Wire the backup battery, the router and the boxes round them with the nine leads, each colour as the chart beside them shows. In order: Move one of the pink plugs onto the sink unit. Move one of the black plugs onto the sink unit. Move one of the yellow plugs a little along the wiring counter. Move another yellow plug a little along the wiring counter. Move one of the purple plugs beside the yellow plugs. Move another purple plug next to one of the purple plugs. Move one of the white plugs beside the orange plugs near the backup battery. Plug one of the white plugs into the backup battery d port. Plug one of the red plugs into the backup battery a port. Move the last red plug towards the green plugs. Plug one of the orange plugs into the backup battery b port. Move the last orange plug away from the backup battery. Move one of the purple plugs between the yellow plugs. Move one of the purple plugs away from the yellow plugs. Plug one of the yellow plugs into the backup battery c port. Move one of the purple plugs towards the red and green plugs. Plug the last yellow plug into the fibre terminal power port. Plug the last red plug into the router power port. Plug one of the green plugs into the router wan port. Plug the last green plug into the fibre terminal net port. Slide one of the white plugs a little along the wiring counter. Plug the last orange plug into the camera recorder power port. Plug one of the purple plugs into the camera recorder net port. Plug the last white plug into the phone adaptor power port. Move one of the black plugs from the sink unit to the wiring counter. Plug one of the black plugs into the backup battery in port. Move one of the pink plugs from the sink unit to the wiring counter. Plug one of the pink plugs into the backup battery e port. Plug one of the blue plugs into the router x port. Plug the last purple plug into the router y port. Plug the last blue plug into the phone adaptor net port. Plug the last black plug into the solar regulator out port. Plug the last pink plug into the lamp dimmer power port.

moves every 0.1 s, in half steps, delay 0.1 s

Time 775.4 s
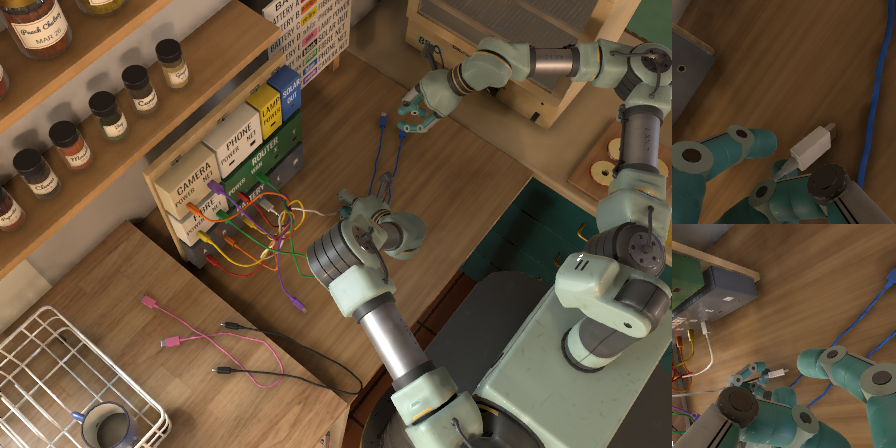C564 R539784455436576504576564494028t500529602i517509647m484509647e647737444 L513827425458564564589516543025t500471602i514492646m485492646e507737351

hold
Lt500501498m499499500
hold
hold
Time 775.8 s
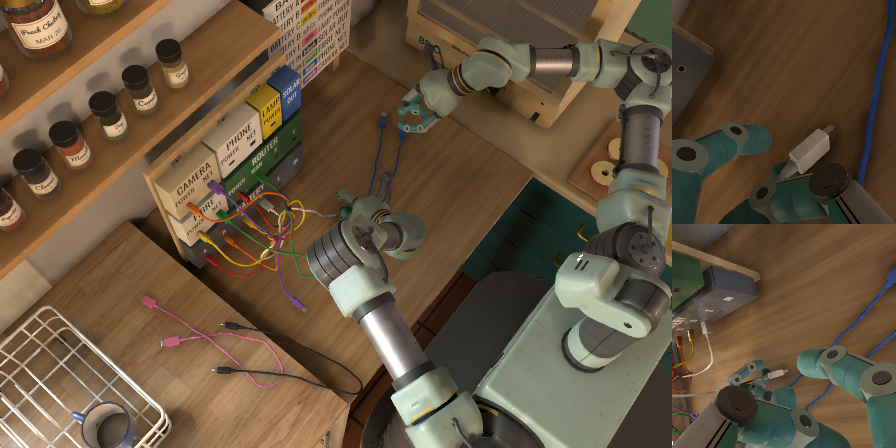C564 R539784455436576504576564494028t500529602i517509647m484509647e647737444 L513827425458564564589516543027t500472600i516491646m484491647e507737351

Lt500500501
hold
Lt500499502
Lt500499502
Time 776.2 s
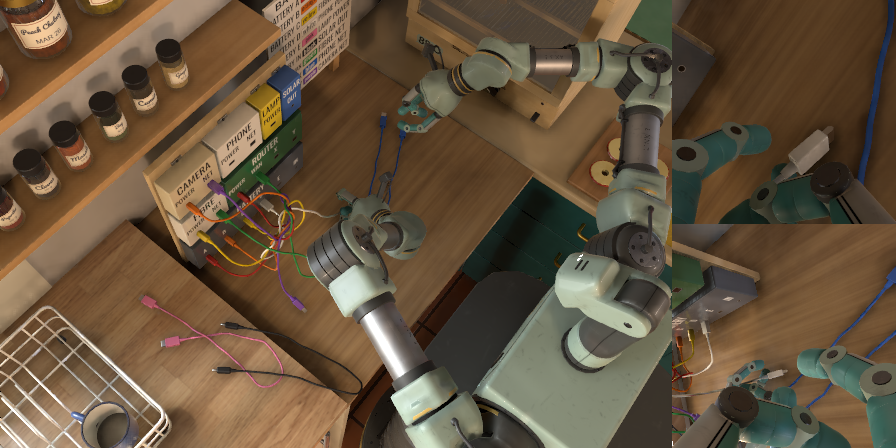C564 R539784455436576504576564494028t500529602i517509647m484509647e647737444 L513827425458564564589516543028t500472601i516491646m484490647e507737351

hold
hold
hold
L505496496
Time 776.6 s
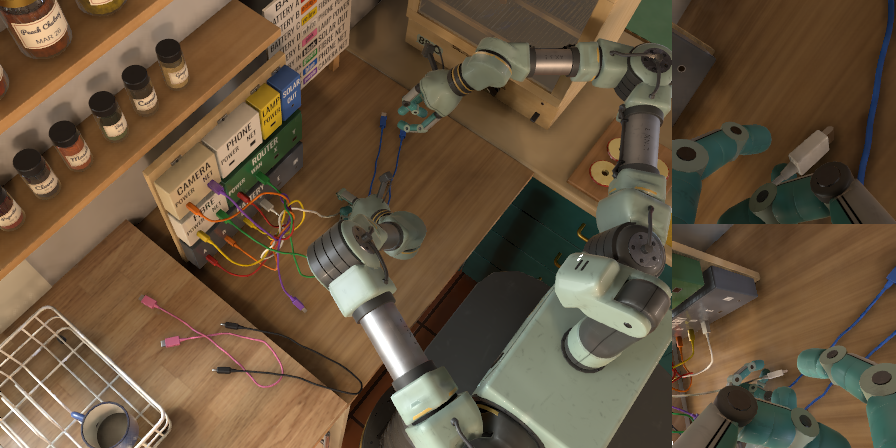C564 R539784455436576504576564494028t500529602i517509647m484509647e647737444 L513827425458564564589516543028t500471602i516491646m484490647e507737351

L512492495
L522488492
L531482490e504498502
L536476483500496497500e500500500
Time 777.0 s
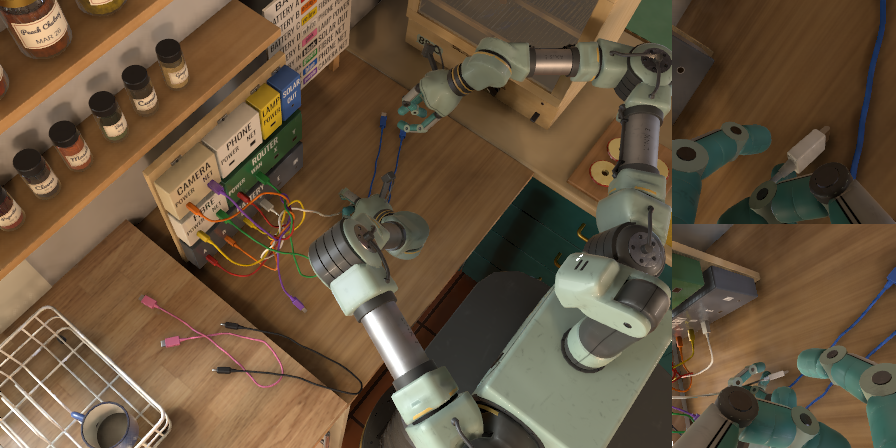C564 R539784455436576504576564494028t500529602i517509647m484509647e647737444 L516826424458564564589516543028t500471602i516491646m484490647e509736351

L536466478499492493500e493492495
R498496491502506499500 L531452466498484486500
R495498488500512497500 L525438458498478478500
R492498481499524493500 L517426449500472472500
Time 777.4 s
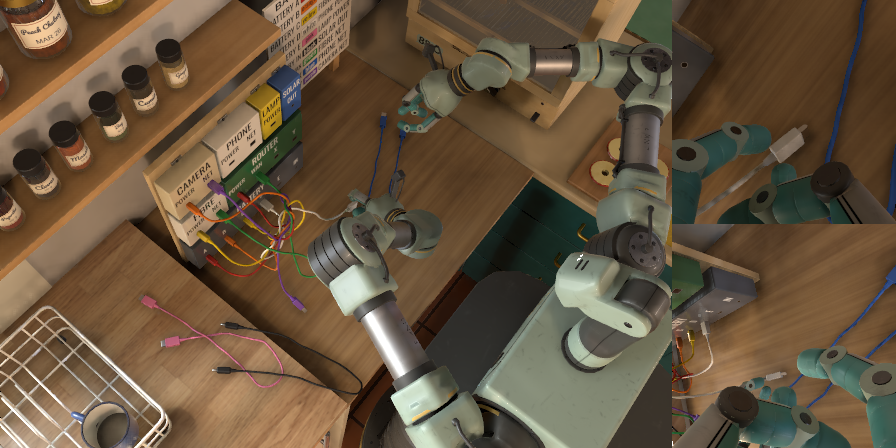C564 R539784455436577506576564493028t500529602i517509647m484509647e647736444 L521820420457567561587511549028t500471602i516491646m484490647e507732350

R488498476499534490500 L512420443499468467500
R483496470498542488500 L507418440499466464500e461438457
R479496468498546488500e440468509 L503418438499466462500e458438449
R479498468497548490500 L498416436501466460500
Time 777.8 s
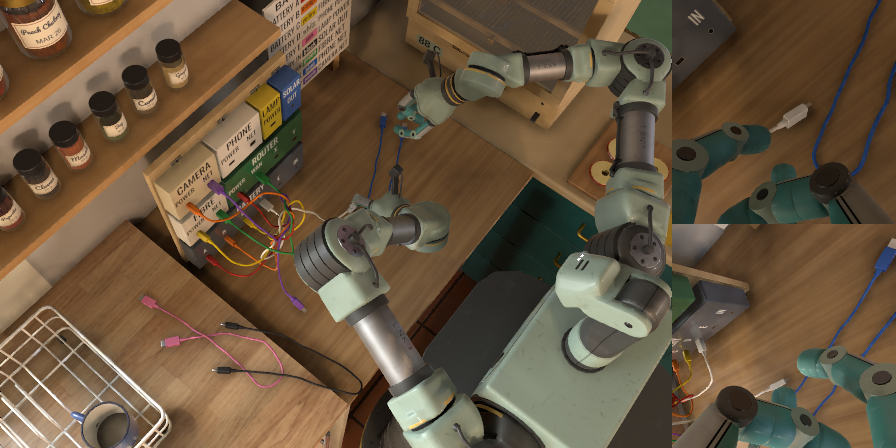C564 R537785451443580517577559476028t500529602i517509647m484509647e641733445 L522808411461575553577495564028t500471602i516491646m484490647e501722344

R480498470497550490500 L494416434502466462500
R481498469495550488500 L489416428502466462500
R480500470494550490500 L485416423503466463500
R479500468494550490500 L477414417504466465500
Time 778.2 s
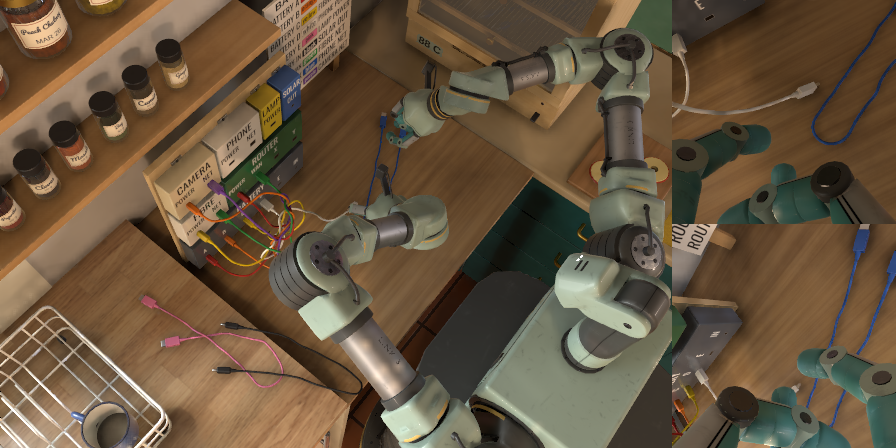C564 R534785447455584529571554454028t500529602i517509647m484509647e629728445 L521795400468582548561479576028t500471602i516491646m484490647e492714332

R477500470494550490500 L471412412509464467500
R478500471492550491500 L463414409510464468500
R480502473492550491500 L457418405510464468500
R480504473491550492500 L450424403510464468500
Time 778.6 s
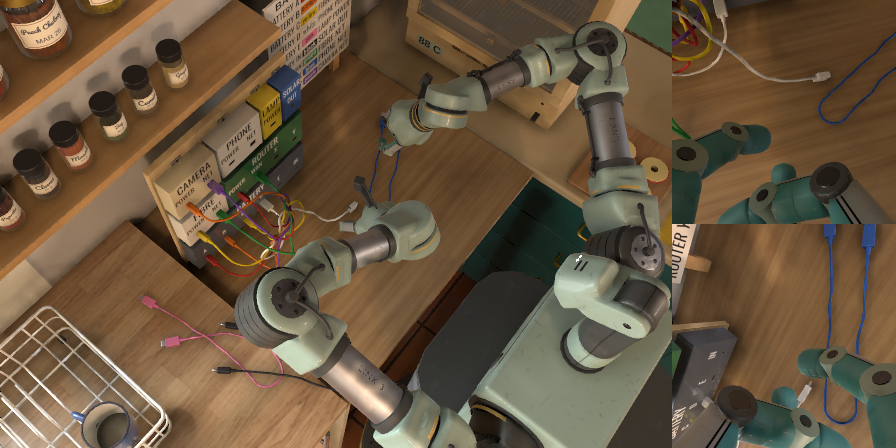C564 R531786443468588536558548434028t500529602i517509647m484509647e616724444 L516781386474585546540466585028t500471602i516491646m484490647e482709315

R477506472491550492500e412482482 L445428403513466468500
R474508472489550493500 L437432404514466470500
R471512472489550493500 L432438403514468470500
R468514472488550495500 L426444403515468472500
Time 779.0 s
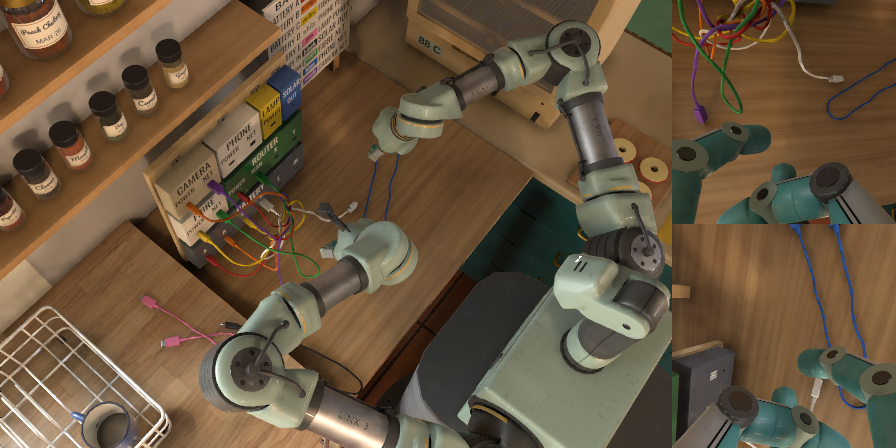C564 R527788439482591538539542418028t500529602i517509647m484509647e603722442 L507770371480585548517454587028t500471602i516491646m484490647e472709292

R467518470486550496500 L422450404515470474500
R466522471486548496500 L419456406513472481500
R465526474486548496500 L417462408512476487500
R467528476486548499500 L414470410511478491500
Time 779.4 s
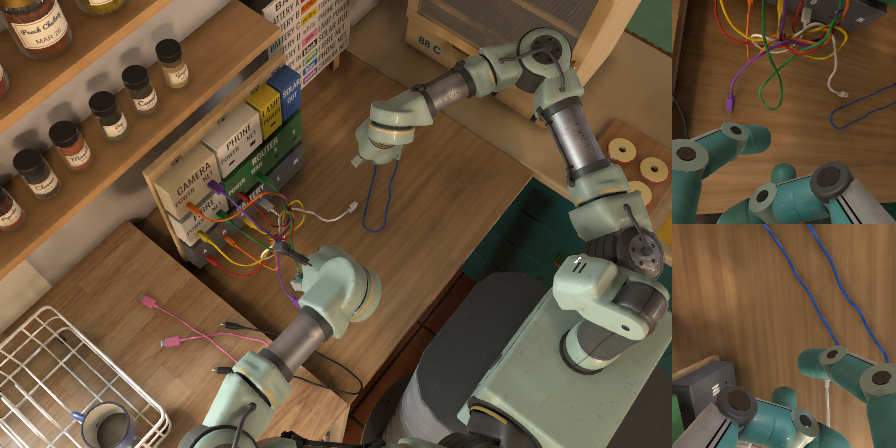C564 R522791435495594534516535408028t500529602i517509647m484509647e591724439 L494763356482583552497447584028t500471602i516491646m484490647e468714266

R469530479486550499500 L411476413509478492500
R470532480486550502500 L407480414509478492500
R473536483486550502500 L405484418509478495500
R474544485487548503500 L402488418509480495500
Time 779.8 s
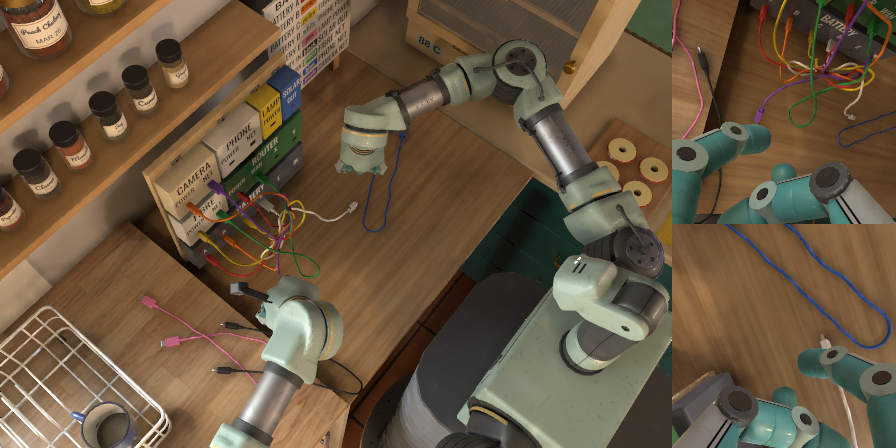C564 R517797431504596527490527404028t500529602i517509647m484509647e582729436 L479760343480581555485442580028t500471602i516491646m484490647e470722244

R477550485487548503500 L402492420509480495500
R483562486487546503500 L400496422509480495500
R487570488488546505500 L402498423510480497500
R493572488491540505500 L410500430510480497500
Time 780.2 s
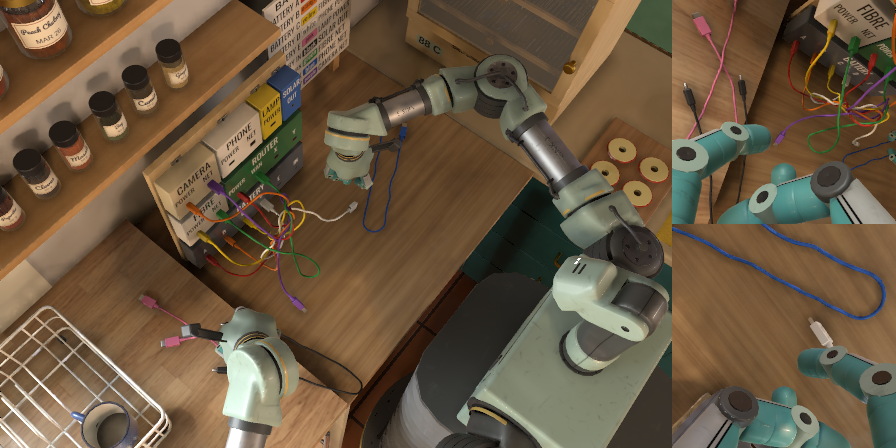C564 R513806429508598518465520409028t500529602i517509647m484509647e577737434 L462759330476579556474439575028t500471602i516491646m484490647e475730229

R498568491493534504500 L419500438509482498500
R502552493495524504500 L436500452506486498500
R502536496495514504500 L456500466504490499500
R503518497497508503500 L476498481
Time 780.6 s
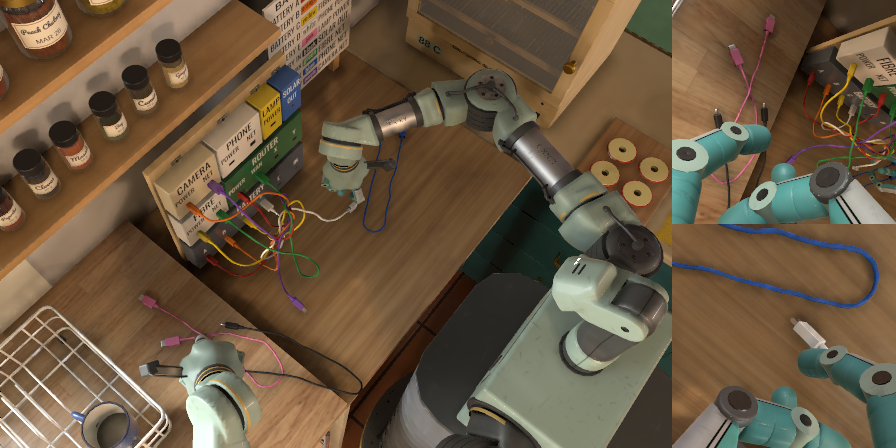C564 R513816427509599514450516415028t500529602i517509647m484509647e576745434 L450760321473577558467436570028t500471602i516491646m484490647e479735221

hold
R503500500
hold
hold
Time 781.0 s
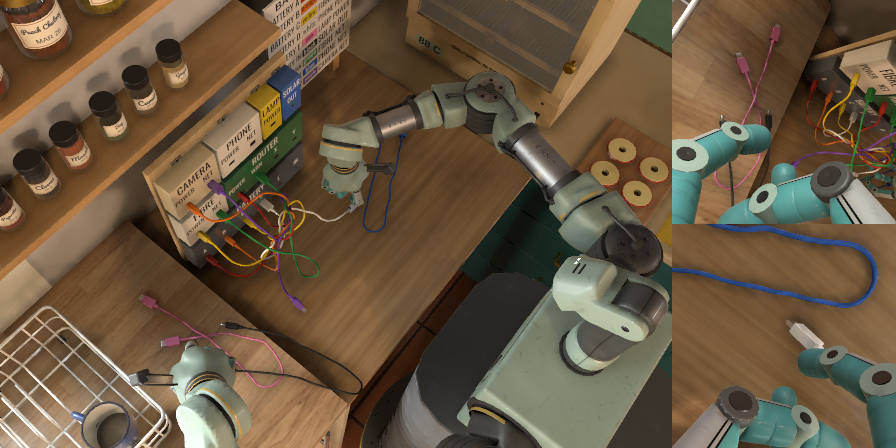C564 R513817427509599513449515416028t500529602i517509647m484509647e576746434 L448760320472577558466436569028t500471602i516491646m484490647e479735220

hold
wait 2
R505498503 L507496502
L508496504
hold
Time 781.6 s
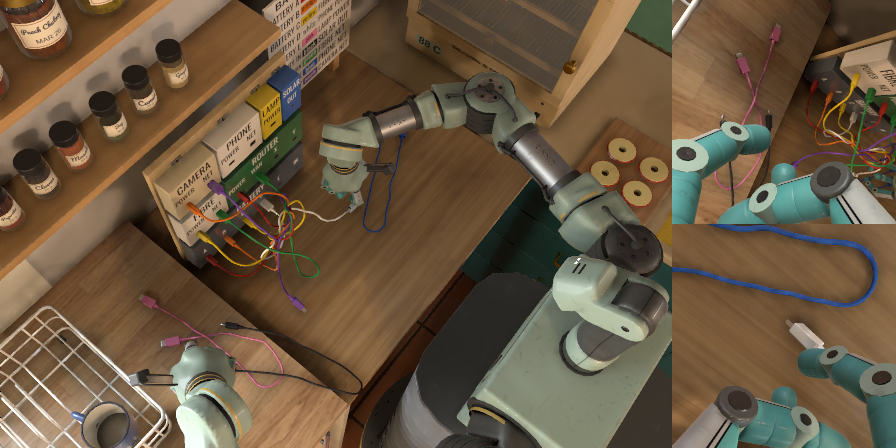C564 R513817427509599513449515415028t500529602i517509647m484509647e576746434 L449760320472577558466436569028t500471602i516491646m484490647e479735220

L505496503
hold
hold
hold
Ri495497500m504497500
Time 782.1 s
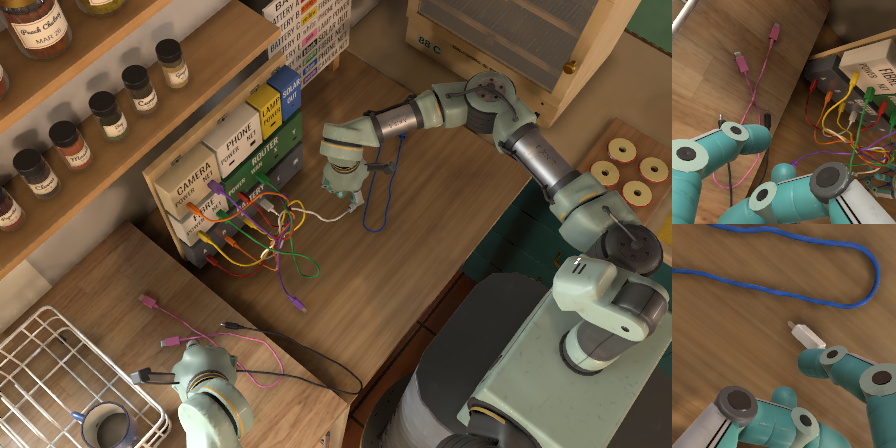C564 R513817428509599513449515415028t500529602i517509647m484509647e576746435 L449760320472577558466436569028t500471602i516491646m484490647e479735220

hold
hold
Ri498499500
hold
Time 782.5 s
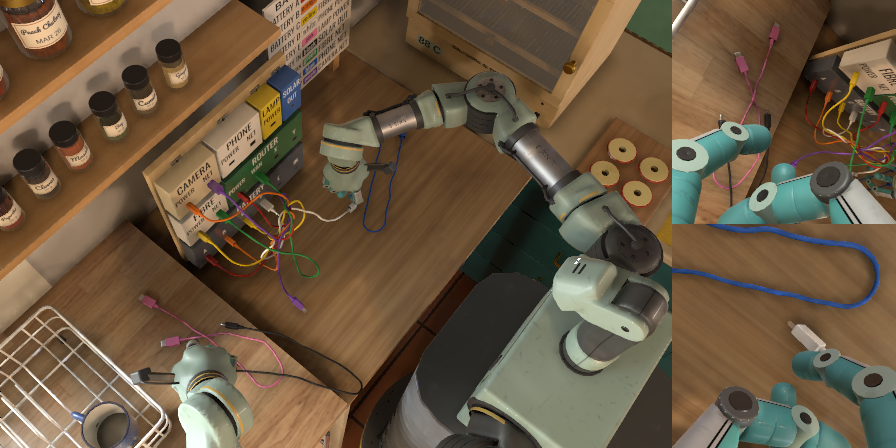C564 R513817428509599513449515415022t500529602i512507647m488507647e576746435 L449760320472577558466436569028t500471602i516491646m484490647e479735220

hold
hold
hold
hold
hold
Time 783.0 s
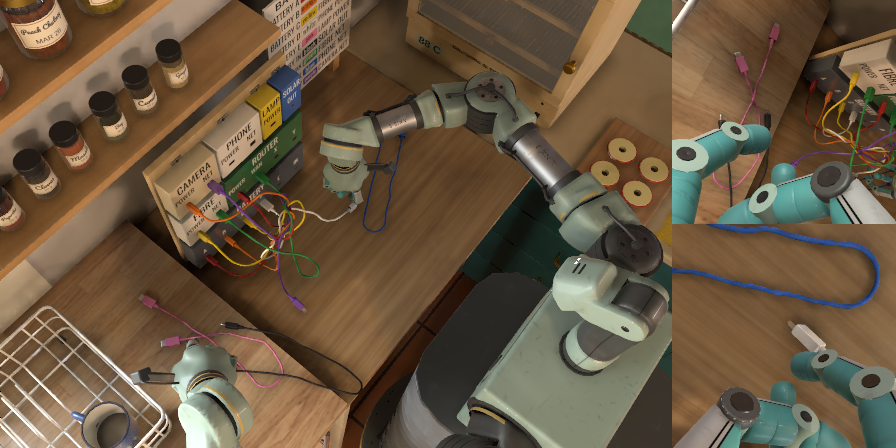C564 R513817428509599513449515415022t500529602i512507647m488507647e576746435 L449760320472577558466436569028t500471602i516491646m484490647e479735220

R505504491500502500500
R506512479
R507524468500504497500
R507530465500506497500
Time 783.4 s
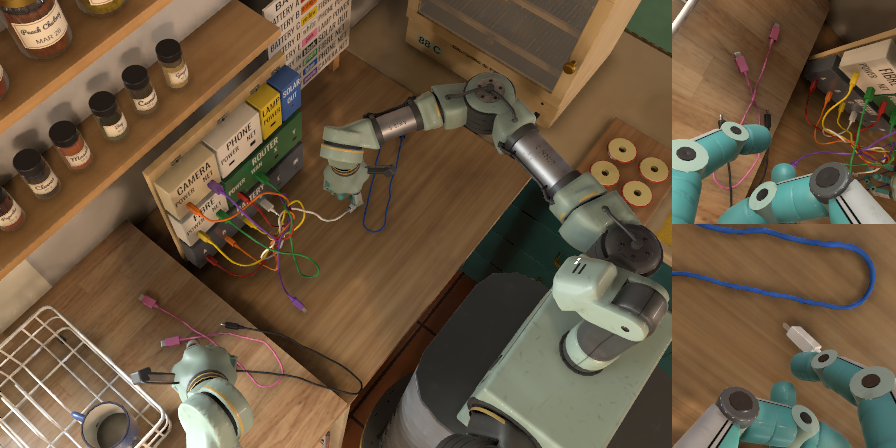C564 R513819425509599513448515416022t500529602i512507647m488507647e576748434 L449760320472577558466436569028t500471602i516491646m484490647e479735220

R504532471t500499499
R503530479t500499498
R502524490
R503518497
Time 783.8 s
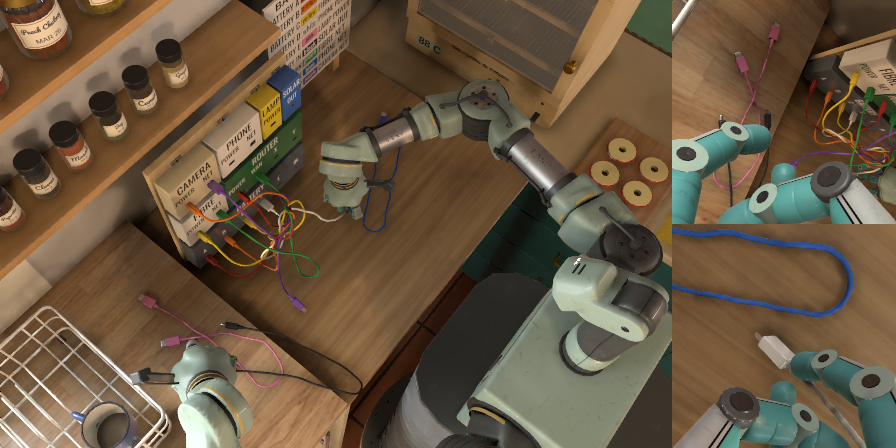C564 R514824421511599512446516417021t500528600i512507647m488507647e574751433 L449760320472577558466436569028t500471602i516491646m484490647e479735220

R504510502
Rt500500501
Rt500501502
hold
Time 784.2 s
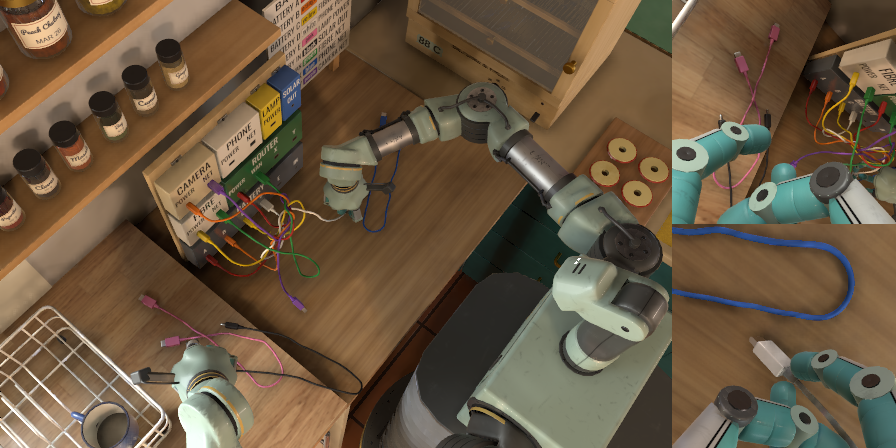C564 R514826422511599512446516417021t500528601i512507647m488507647e574752433 L449760320472577558466436569028t500471602i516491646m484490647e479735220

hold
Rt500500499
Rt500499498
hold
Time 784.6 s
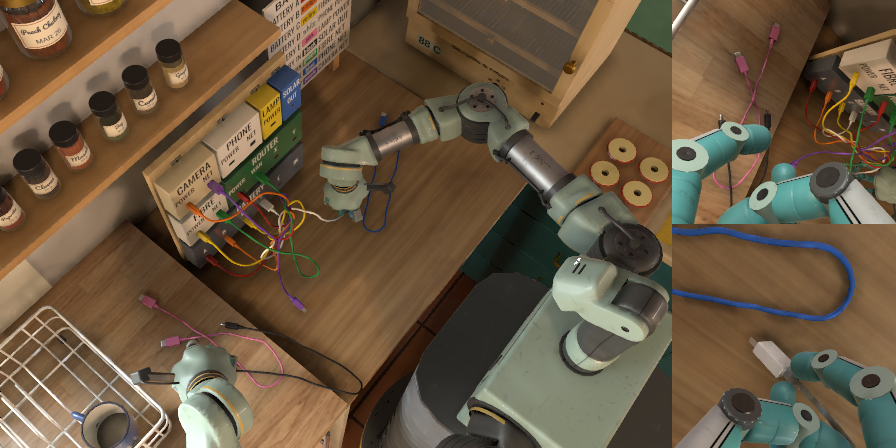C564 R514826422511599512446516417021t500528600i512507647m488507647e574752433 L449760320472577558466436569028t500471602i516491646m484490647e479735220

R502500499
hold
R503500497t500500501
hold
Rt500501502
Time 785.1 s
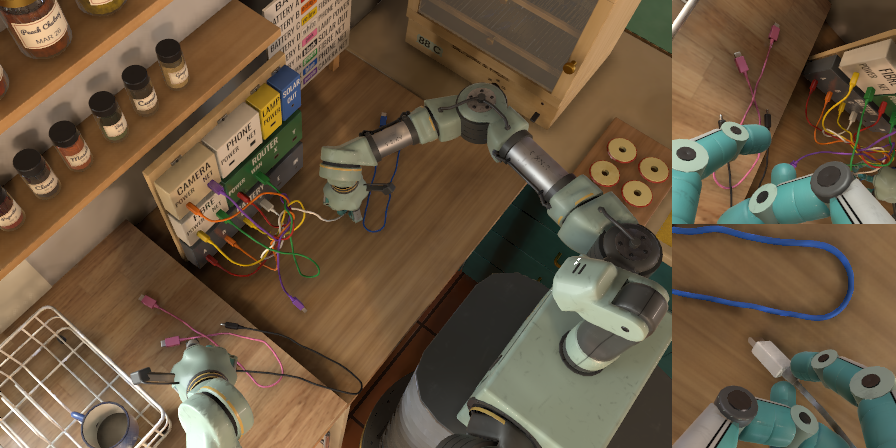C564 R514826421511599512446516417021t500528601i512507647m488507647e574752433 L449760320472577558466436569028t500471602i516491646m484490647e479735220

hold
R503498500
Rt500500499
Rt500499497i492495497m508496497
Rt500499498i487493493m513493493
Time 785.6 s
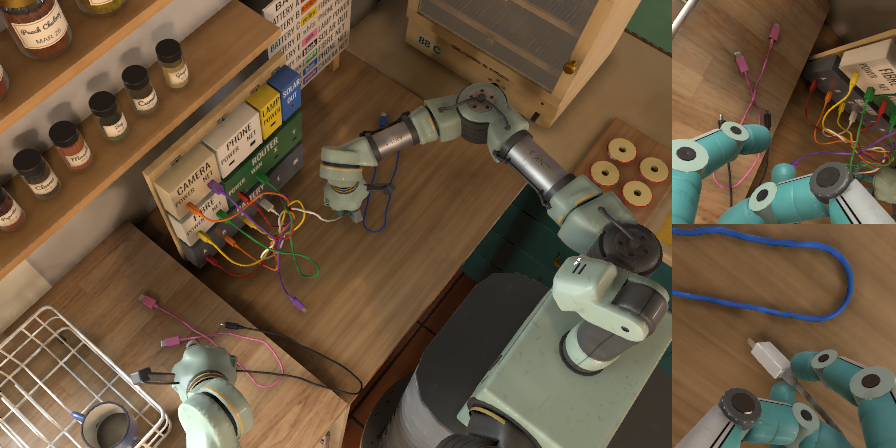C564 R514826421511599512446516417020t500528601i511506647m489506647e574752433 L449760320472577558466436569028t500471602i516491646m484490647e479735220

hold
Ri485494491m515494491
Rt500500501
Rt500501502i485497492m515497492
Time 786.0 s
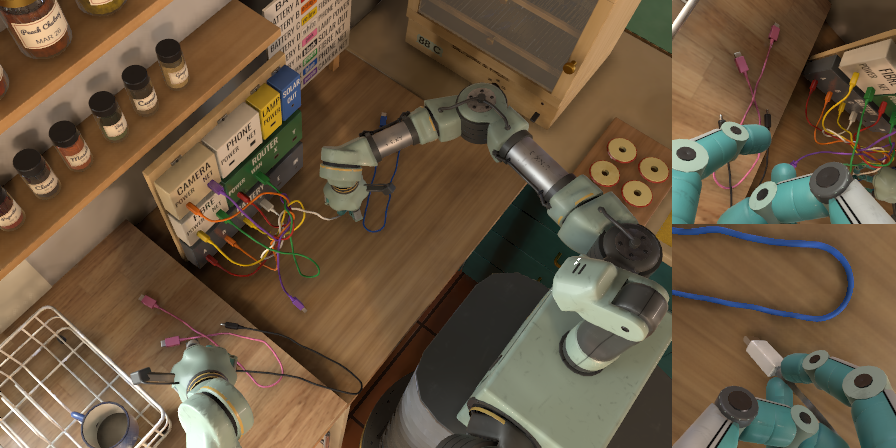C564 R514826421511599512446516417014t500528600i509501644m491501645e574752433 L449760320472577558466436569028t500471602i516491646m484490647e479735220

hold
hold
Rt500499498
hold
hold
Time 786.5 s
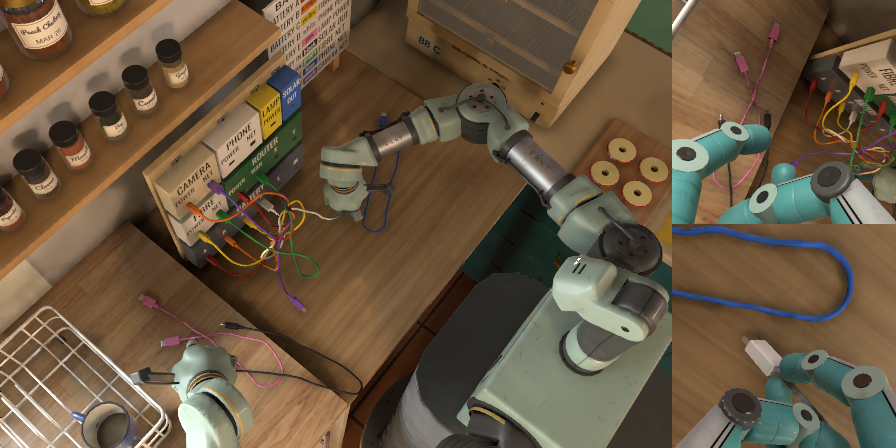C564 R514826421511599512446516417014t500528600i508501644m491501644e574752433 L449760320472577558466436569028t500471602i516491646m484490647e479735220

hold
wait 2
R503492500
R503486500
R503474500
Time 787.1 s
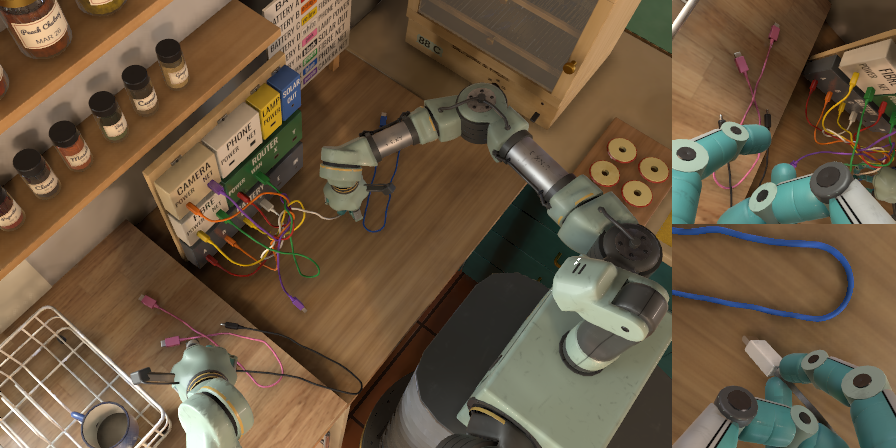C564 R514826421511599512446516417014t500527600i509501644m491501644e574752433 L449760320472577558466436569028t500471602i516491646m484490647e479735220

R503464500
R503456503500494500500
R500452506502488499500
R499452511504476499500
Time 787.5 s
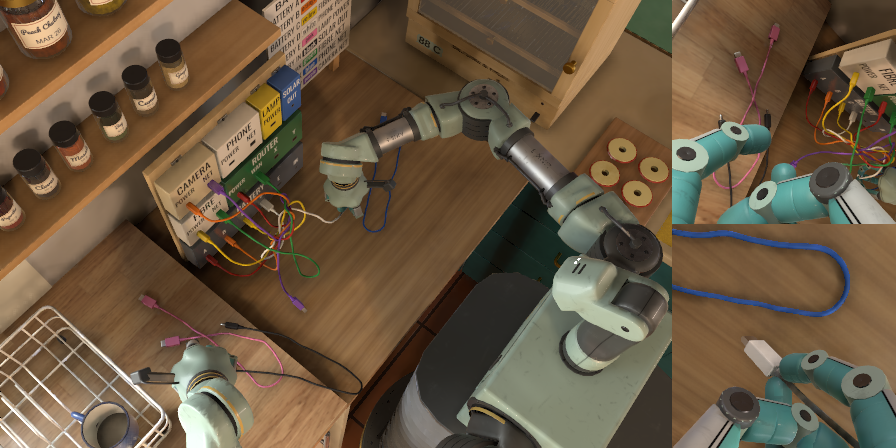C564 R513821422510599513447516417014t500527600i509501644m491501644e574748433 L449760320472577558466436569028t500471602i516491646m484490647e479735220

R496450517507466499500
R494452521510460499500
R492450522511456501500
R491452521513454503500
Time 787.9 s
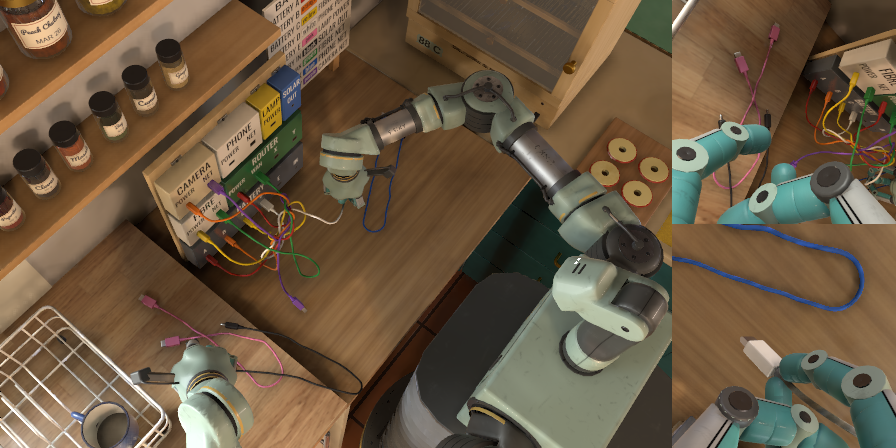C564 R512813424508598518463520409014t500527600i509501644m491501644e575741433 L449760320472577558466436569028t500471602i516491646m484490647e479735220

R493450519513452503500
R491450518513452503500
R492450515511454504500
R490450513512454505500
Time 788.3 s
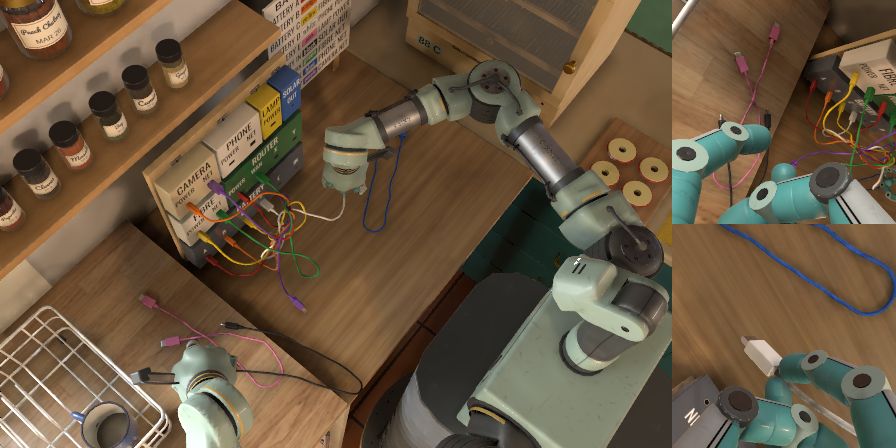C564 R510806428501597526487526404013t500527600i508500644m492500644e576735434 L449760320472577558466436569028t500471602i516491646m484490647e479735220

R491450511512456508500
R491450508510456512500
R490450503510458515500
R488450502508458519500
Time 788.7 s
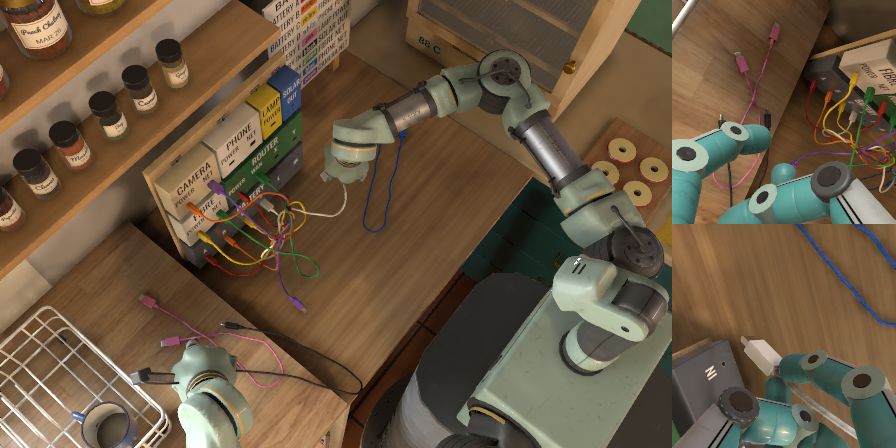C564 R508798429490595531510532406014t500527600i508500644m492500644e581730435 L449760320472577558466436569028t500471602i516491646m484490647e479735220

R487450500508460519500
R486450496507458520500
R486450493504458520500
R484450490502458522500
